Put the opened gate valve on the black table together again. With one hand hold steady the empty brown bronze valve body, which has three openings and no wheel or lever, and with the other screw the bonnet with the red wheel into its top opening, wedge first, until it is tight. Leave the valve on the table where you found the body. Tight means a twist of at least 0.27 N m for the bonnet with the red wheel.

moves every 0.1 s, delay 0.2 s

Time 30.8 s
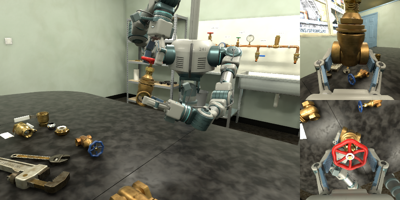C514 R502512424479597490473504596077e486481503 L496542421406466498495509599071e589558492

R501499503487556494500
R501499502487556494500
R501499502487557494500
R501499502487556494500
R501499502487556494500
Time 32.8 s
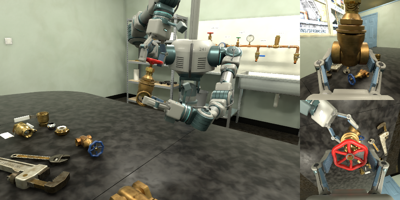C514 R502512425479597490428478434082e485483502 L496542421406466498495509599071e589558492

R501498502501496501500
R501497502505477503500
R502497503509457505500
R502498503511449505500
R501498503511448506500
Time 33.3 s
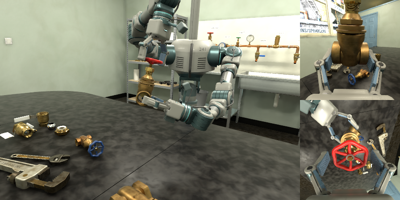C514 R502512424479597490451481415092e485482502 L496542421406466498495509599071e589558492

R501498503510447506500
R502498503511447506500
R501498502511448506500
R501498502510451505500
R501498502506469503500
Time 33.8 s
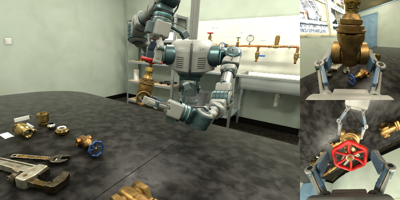C514 R502512425479597490538499408092e485482502 L496542421406466498495509599071e589558492

hold
R502498503
hold
R501498503501496501500
R500498503505478503500
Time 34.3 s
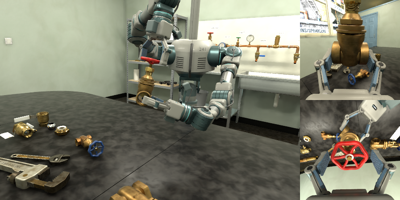C514 R502512424479597490569507428092e485482502 L496542421406466498495509599071e589558492

R500498502509458505500
R501498502511449506500
R502498503511448506500
R502498503511448505500
R501498503511448505500
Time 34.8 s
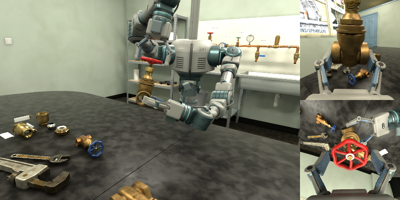C514 R501512424479597490598521495092e485481502 L496542421406466498495509599071e589558492

R501498503511447506500
R501498503511447506500
R501498502511447506500
R501498502511447506500
R501498503511448506500
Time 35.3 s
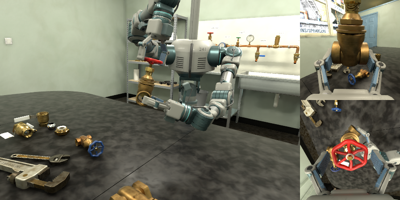C514 R501512424479597490553520583092e485481503 L496542421406466498495509599071e589558492

R502498503511448506500
R502498503511447506500
R501498503511448505500
R501498503511448505500
R501498502511447506500
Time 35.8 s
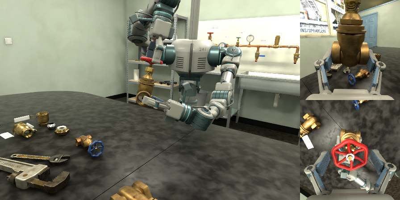C514 R501512425479597490457500590092e485480503 L496542421406466498495509599071e589558492

R501498502511447506500
R501498503511451506478
R501498503506470504500
R502498503502489501500
hold
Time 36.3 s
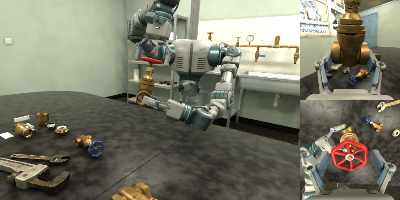C514 R501512425479597490405482524082e485480503 L496542421406466498495509599071e589558492

hold
hold
R501498502499504500500
R501498502495523498500
R501498503491543496500
R501498503489551495500
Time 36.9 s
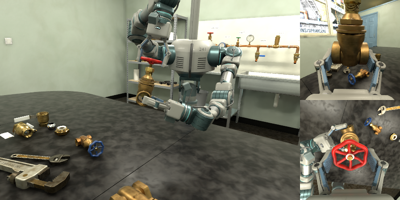C514 R501512424479597490406483529076e486480503 L496542421406466498495509599071e589558492

R501498503488552495500
R501499503488552495500
R501499503489552494500
R501498502489553494500
R502498502488553494500
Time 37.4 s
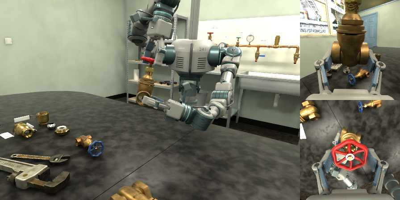C514 R501512425479597490461501592076e485480503 L496542421406466498495509599071e589558492

R502498503488552495500
R501498503488552495500
R501498502488553495500
R501498502488553495500
R501498502488552495500
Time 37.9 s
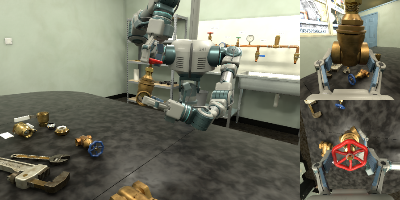C514 R501512425479597491566521573076e486481502 L496542421406466498495510599071e589558492

R501499502488552495500e504507497
R501499502488553496500
R501499502488553496500
R501497502488553496500
R501498503488552496500
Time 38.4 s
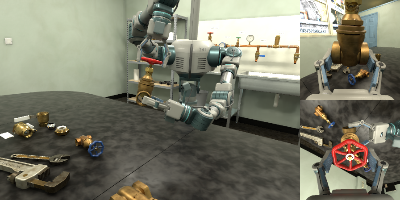C514 R501512424480598491596518479076e485482502 L496542421406466498495509599071e589559492

R501499503488553496500
R500499502489553496500
R500498502490553495500
R501498503489553495500
R502498504489553496500
